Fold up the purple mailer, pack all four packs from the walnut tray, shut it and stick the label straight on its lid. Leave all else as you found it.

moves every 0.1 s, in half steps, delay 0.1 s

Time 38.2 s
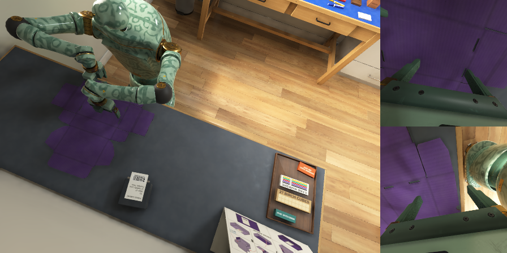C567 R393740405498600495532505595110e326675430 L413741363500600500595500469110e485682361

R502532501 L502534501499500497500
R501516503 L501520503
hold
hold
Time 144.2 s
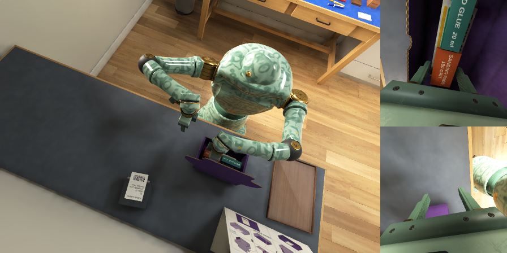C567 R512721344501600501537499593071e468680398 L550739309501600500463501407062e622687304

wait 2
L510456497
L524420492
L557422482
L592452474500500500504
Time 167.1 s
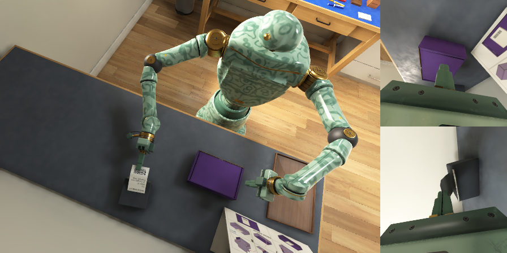C567 R459720287480511403502599511000e472691409 L581714272461591515465500406000e660660309

R615482524504506499500
R630492522503508499500
R636494519503508499500e510506465
R636494519503508499500e518514451
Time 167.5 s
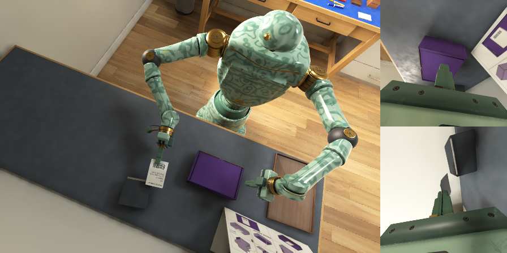C567 R483715293475515404504599514000e470686410 L581714272461591515465500406000e660660309

R636492519501508498500e526524441
R636494519501508498500e537536433
R636494519501508498500e549544424
R634494519502508501500
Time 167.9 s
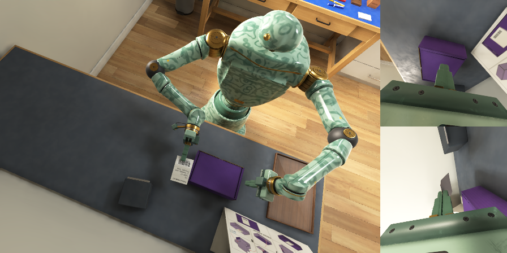C567 R511714296470517406505599516000e475690399 L581714272461591515465500406000e660660309

R629496515500508500500
R621498508501506498500e584560426
R608502495501504498500e586548433
R594506481e582534443
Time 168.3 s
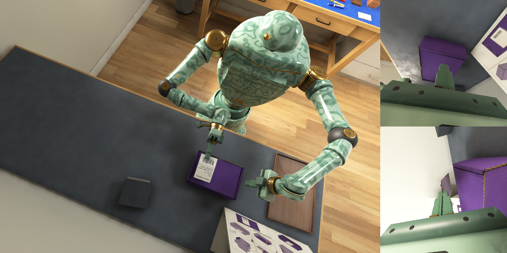C567 R537714298466518408506598517000e490702383 L581714272461591515465500406000e660660309

R565508479e560520462
R529504489e528508482
Re506502496
R499500502500500500500
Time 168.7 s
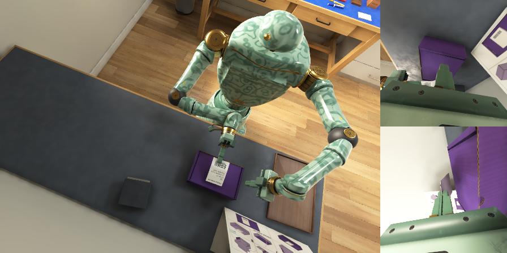C567 R549715295466517408506598516000e502707374 L581714272461591515465500406000e660660309

hold
hold
R495508502 L474502501499494502500
R489520502 L432506501500488500500e445518499
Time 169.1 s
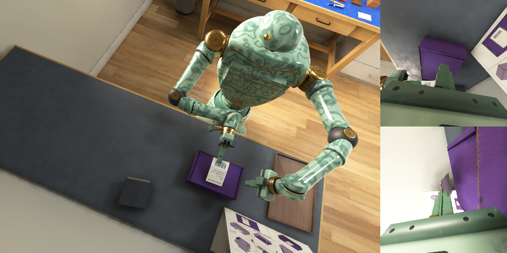C567 R549715295466517408506598516000e502707374 L581714272461591514466500406000e660660309

R488530504 L399510502500482500500
R490530505 L392512504500480500500
R498526506 L396512505500480500500
R502522507 L400514506500480500500
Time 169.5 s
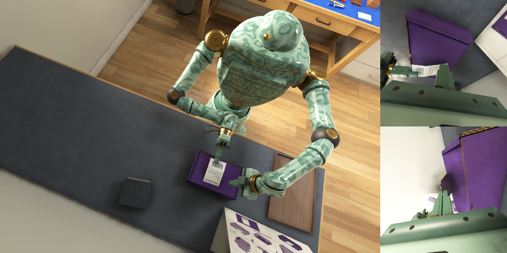C567 R546721295466517408506598516000e501709376 L561716272459591510477500403000e645663310

R502522507 L407522511499480502500
R502520507 L419530519497482501500
R504514506 L445538516497486501500
R503506503 L473546509
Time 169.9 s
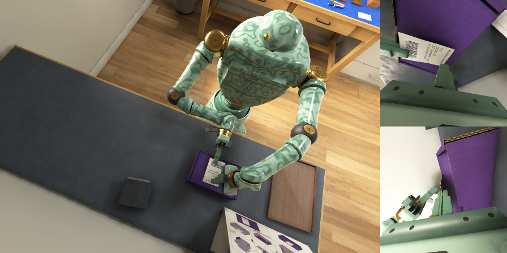C567 R547726297466517408506598516000e501711377 L543721275458591504490500401000e627667315

L495546502e493516502
L503540499e498516499
Re497494497 L502524501
L503524499
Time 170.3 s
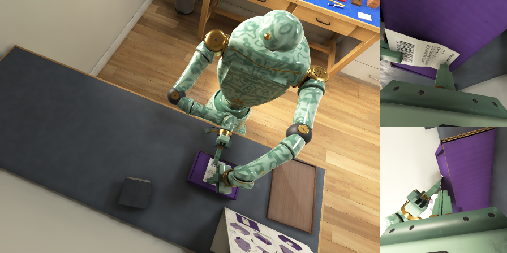C567 R547726296466517408506598516000e501711377 L542728276457590503492500400000e624671316

hold
hold
R501498503500500500510
R501494503500500500509
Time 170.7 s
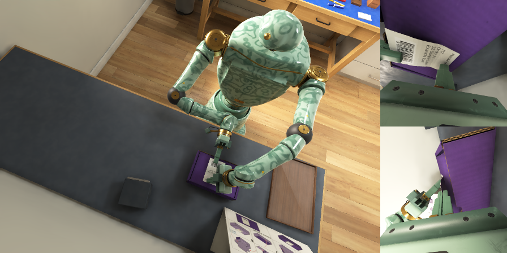C567 R547726296466517408505598517000e501710377 L542728276456590503492500400000e624671316

R502490507
R507492528
R514494550501500498506 L501520498
R498492546506500496500 L500502500
